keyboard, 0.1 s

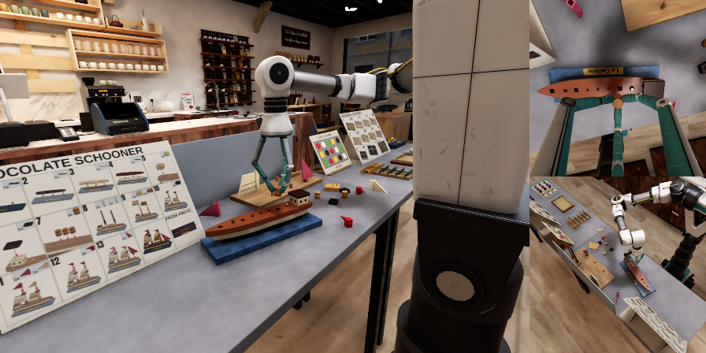R 28 248 686, 1 100 0, 100 -1 2, 16, tips 0 -14 198, 13 7 199, -12 7 199. Base. Camera 386, -1 30 95, 100 3 0

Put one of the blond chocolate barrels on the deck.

> a4 f5 s1 x15
